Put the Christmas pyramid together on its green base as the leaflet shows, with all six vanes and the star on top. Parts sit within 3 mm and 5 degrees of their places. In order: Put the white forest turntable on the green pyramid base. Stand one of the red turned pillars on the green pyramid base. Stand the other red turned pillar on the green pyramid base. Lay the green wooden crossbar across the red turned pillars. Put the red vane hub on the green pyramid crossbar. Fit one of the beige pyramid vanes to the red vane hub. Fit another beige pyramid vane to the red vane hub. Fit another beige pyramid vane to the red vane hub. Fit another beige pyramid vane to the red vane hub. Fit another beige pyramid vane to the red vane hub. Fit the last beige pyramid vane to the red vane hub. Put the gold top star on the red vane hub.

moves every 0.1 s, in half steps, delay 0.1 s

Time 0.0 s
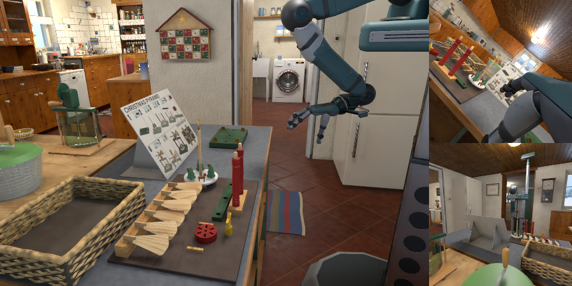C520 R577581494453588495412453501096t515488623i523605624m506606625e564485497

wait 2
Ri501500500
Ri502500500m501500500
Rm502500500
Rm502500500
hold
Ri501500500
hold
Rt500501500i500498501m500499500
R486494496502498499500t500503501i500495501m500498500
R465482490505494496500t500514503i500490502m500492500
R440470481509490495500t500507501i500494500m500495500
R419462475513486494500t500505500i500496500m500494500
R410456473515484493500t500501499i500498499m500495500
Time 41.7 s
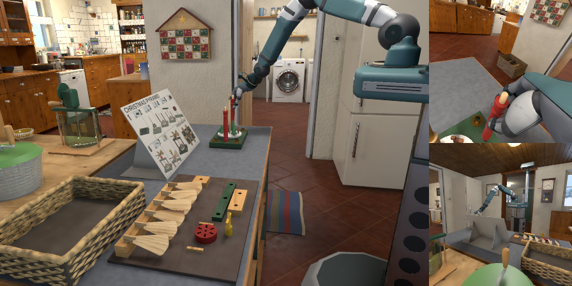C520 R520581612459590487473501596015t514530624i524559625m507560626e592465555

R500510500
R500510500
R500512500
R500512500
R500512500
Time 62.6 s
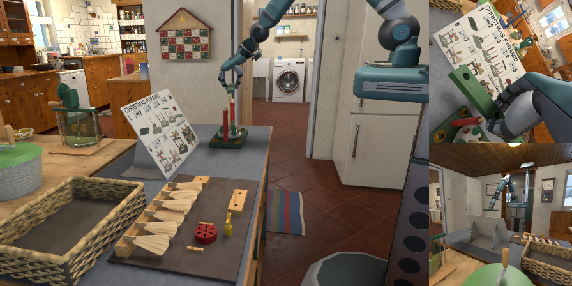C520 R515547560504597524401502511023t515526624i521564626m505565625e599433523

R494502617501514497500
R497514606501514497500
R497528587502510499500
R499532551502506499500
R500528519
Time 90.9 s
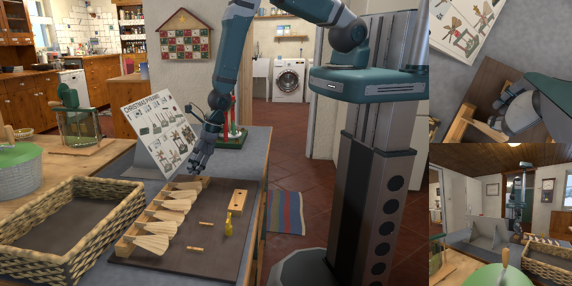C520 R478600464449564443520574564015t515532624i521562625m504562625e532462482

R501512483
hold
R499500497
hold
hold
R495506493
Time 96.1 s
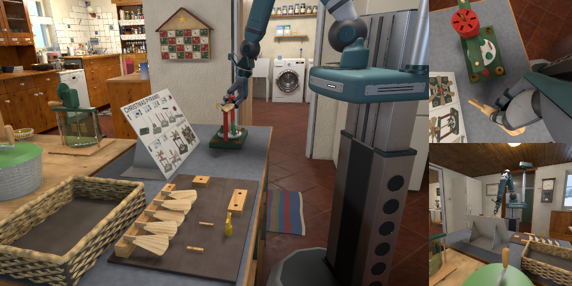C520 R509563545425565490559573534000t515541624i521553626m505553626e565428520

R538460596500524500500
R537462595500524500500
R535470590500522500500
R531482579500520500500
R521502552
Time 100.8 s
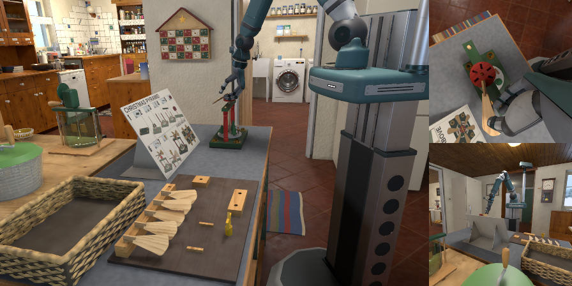C520 R508558573425565507565574518016t515531624i521562626m504562626e567430529

R486500507499504502500
R494500504
R497500501
hold
hold
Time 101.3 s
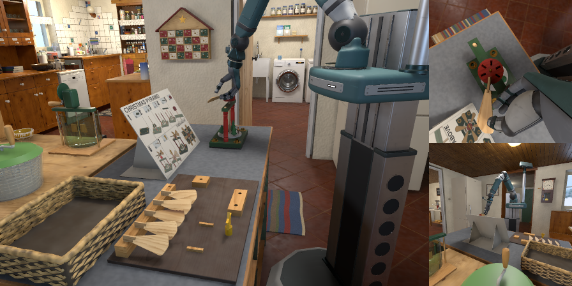C520 R504558574424565509565574516016t515531624i521562626m504562626e565432530

R501500498
R501500485
R501502465497500501500
R497508441497496501500
R491516421499488502500
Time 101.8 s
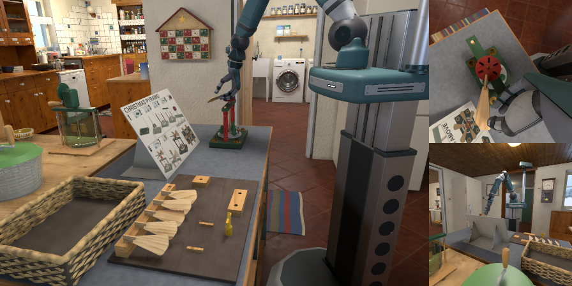C520 R504559571424564508565575515016t515531624i521562626m504562626e565431529

R482524407500480500500
R475532399501472498500
R470534395501468498500
R469534394502468501500
R469534394502468501500
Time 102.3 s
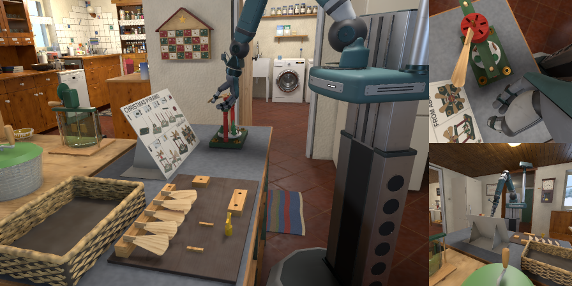C520 R499565548424565494561574527016t515531624i521562626m504562626e559432522

R469536392501466498500
R469534394501466498500
R469534394502466501500
R469534392502468501500
R469534392502468501500
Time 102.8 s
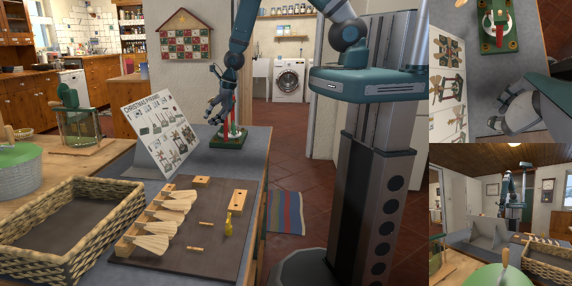C520 R492573523428565475552574543016t515531624i521562626m504562626e549438511

R469534394502468501500
R469534394502468501500
R469534392502468501500
R470534392502470501500
R469534392502470501500
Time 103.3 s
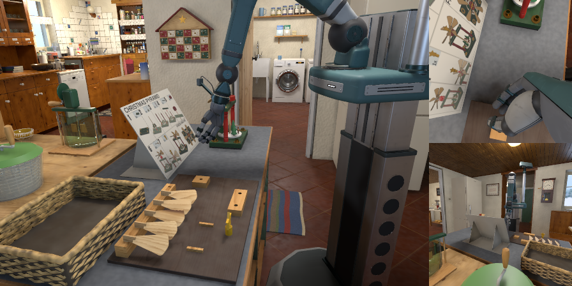C520 R484583493439565455535573559016t515531624i521562626m504562626e540446498

R469534394502472501500
R472536396500476500500
R477538400500480500500
R483542405497488501500
R488544414496494500500
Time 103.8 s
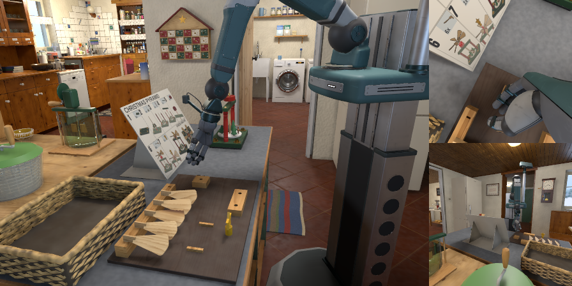C520 R477593466451566443521572566016t515531624i521562626m504562626e534457483

R492538429
R493530446496500500500
R497520465
R499512479
hold
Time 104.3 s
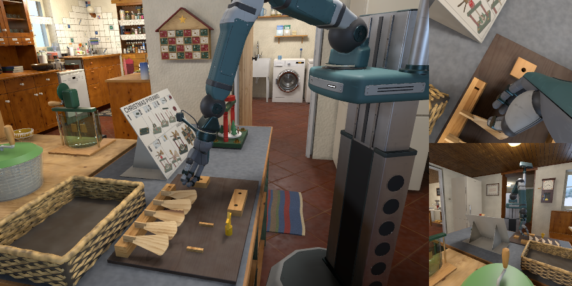C520 R475601450452564440519574564016t515531624i521562626m504562626e532467473

R499500497
hold
hold
R495506493
R489512486t500502500i500498500m500499500
R484518481t500501500i500499500
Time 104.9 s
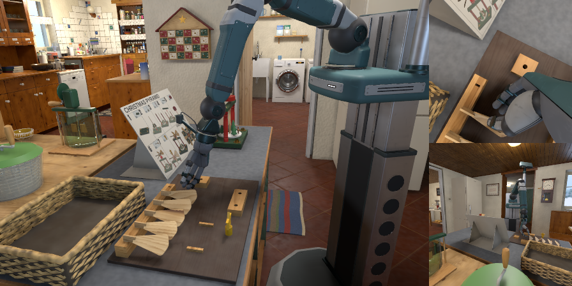C520 R474603448452564440519575564016t515531624i521562626m504562626e531468472

R484522479498502499500t500501500i500499500
R486520482t500501500i500499500m500499500
R489516486
hold
R499502497
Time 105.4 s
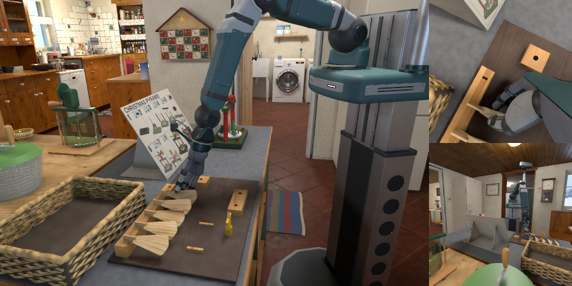C520 R470607443452564440520575563013t515533624i521560626m504561626e530474469

hold
Rt500505500i500494500m500494500
hold
Ri500493500m500494500
Rt500504500i500494499m500494499
R500498500t500504500
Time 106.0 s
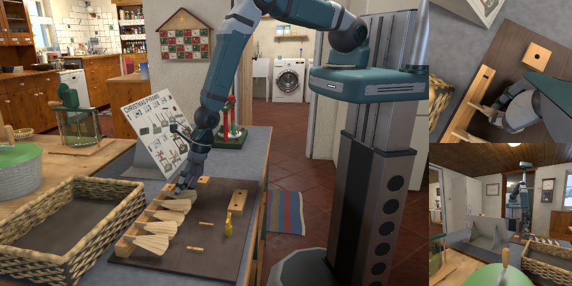C520 R470608443452564439520575563003t515537624i521555626m504556626e530475469

R500492500t500503499m500499499
R500486500t501509496i499494497m500498498
R500482500t501515494i498490496m500496498
R500480500t502517493i499489495m500495497
R500482500t502516494i499489496
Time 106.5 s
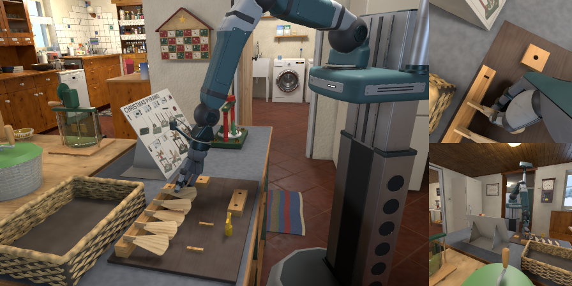C520 R470605443452564439520575563000t515539624i521552625m504553625e531473469

R500484500
R500490500
R500494500
hold
R500498500
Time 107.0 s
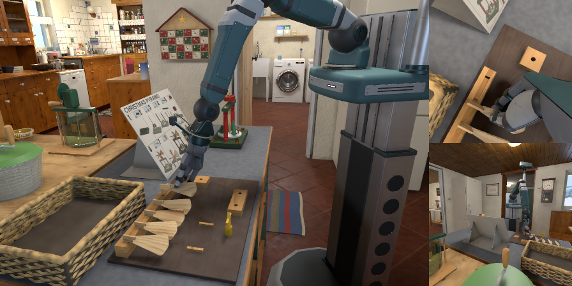C520 R470602443452564439520575563000t515539624i521551625m504553625e532470470

hold
hold
R508490524500502500500
R519482549500508500500
R529472574500512500500
R533466584500516500500
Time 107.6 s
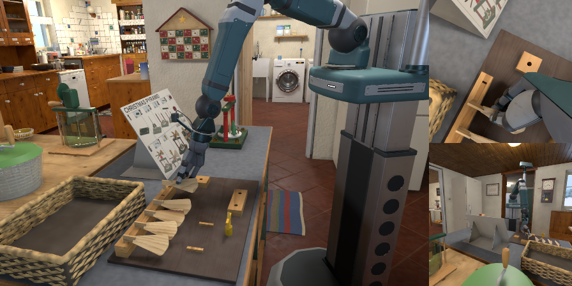C520 R472600447451564441521575563000t515539624i521551625m504553625e532467472

R536464592500518500500
R537464595500518500500
R537464595500518500500
R535464594500520500500
R537464595501522498500
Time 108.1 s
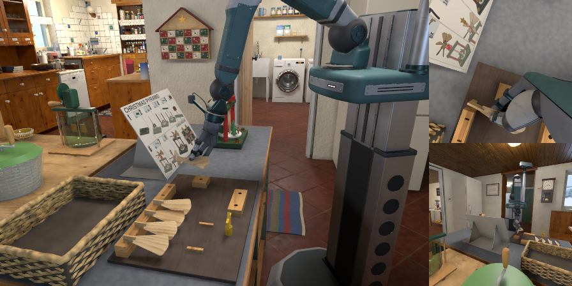C520 R481591471442563449530575558000t515539624i521551625m504553625e536454485

R537464595501522498500
R537464595500522500500
R537464595500524500500
R535464594500524500500
R535464594500526500500
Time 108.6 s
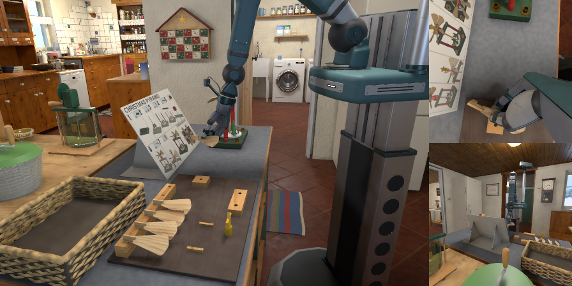C520 R490581495433563461541575551000t515539624i521551625m504553625e543443498

R536464597500526500500
R537464598500526500500
R536464597500526500500i499489495m500496499
R536464597500528500500
R536464597500528500500
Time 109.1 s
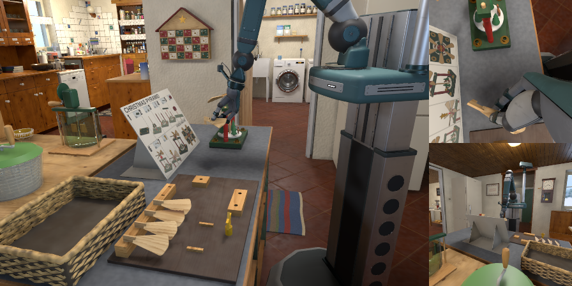C520 R499572519426563477552576540000t515539624i521551625m504553625e553434510

R536464597500528500500
R536464597500528500500
R536464597500530500500
R536464597500528500500
R537464598500528500500
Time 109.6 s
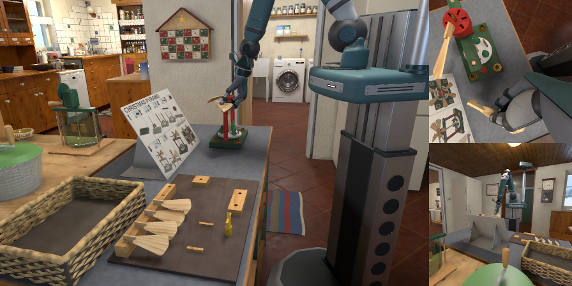C520 R508562544422563496560576526000t515539624i521551625m504553625e565428519

R537464598500528500500
R536464597500526500500
R534472592500524500500
R529484583500522500500
R520504552500514500500
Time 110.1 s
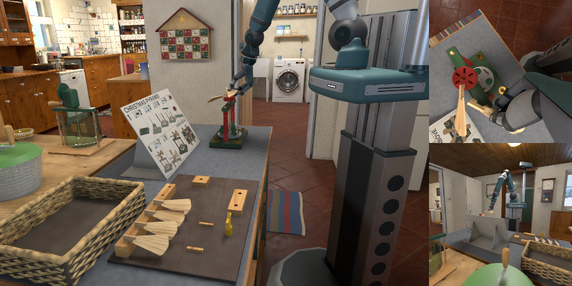C520 R517553568424563514564576511000t515539624i521551625m504553625e575424524

R509518522
R504518506
R501510503
hold
hold
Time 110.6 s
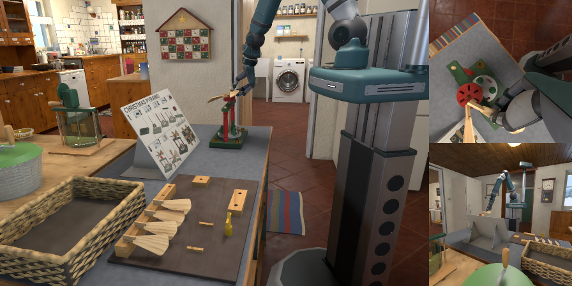C520 R520556575425563519565576507000t515539624i521551625m504553625e574426528

R500500500
hold
R500502500
R500506500495498496500
R500508500494496490500
R498510499495498493500
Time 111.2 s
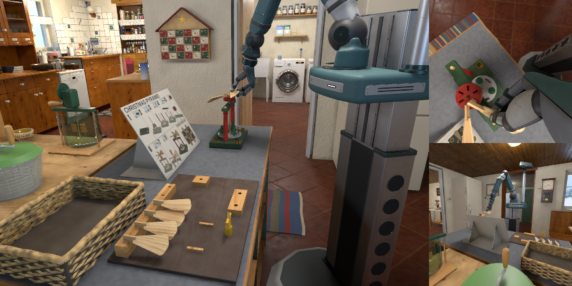C520 R520557575426565517566574506000t515539624i521551625m504553625e574427528

R500512500
R500512500
R500510500
R500512500
R500512500
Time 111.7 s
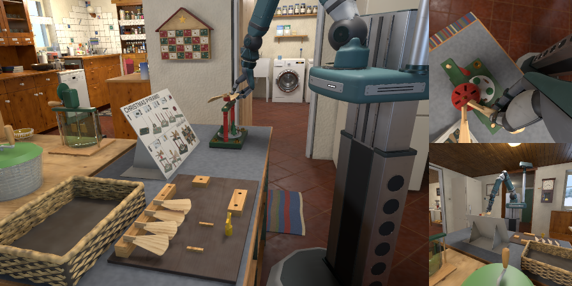C520 R520560575427567516568573505000t515539624i521551625m504553625e572428530

R500512500
R500508500
hold
R502502501
hold
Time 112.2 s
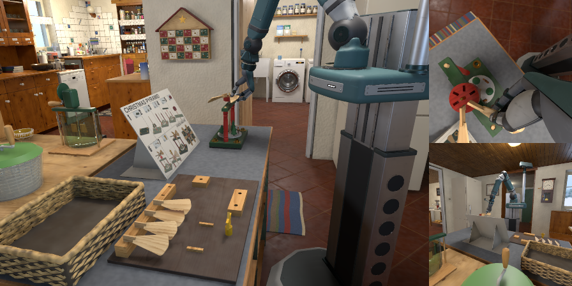C520 R520562575427567516568573505000t515539624i521551625m504553625e570430532

hold
Rt501516494i499490496m501495497
Rt500509497i499494498m501497499
Rt500501500i500499500m500499500
Rt500498500i500502500m499502500
Rt500496500i500505500m499504500
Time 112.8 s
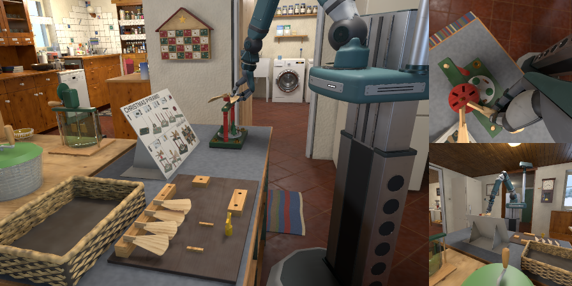C520 R520562575427567516568573505000t515538624i521552626m504554626e570430532

Rt500493500i500510500m500509500
Rt501493500i500509500m500508500
Rt501497500m501505500
Ri500502500m500501500
R496498498
R494498495500498500500
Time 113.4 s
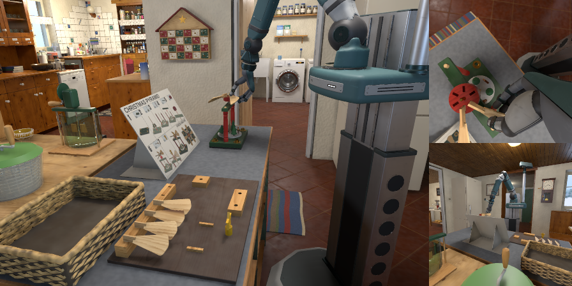C520 R520562575427567516568573505016t515532624i521562625m504563626e570430532

R488494492500496500500
R478492490500494500500
R469488490500492500500
R465488490500492500500
R461488494500492500500
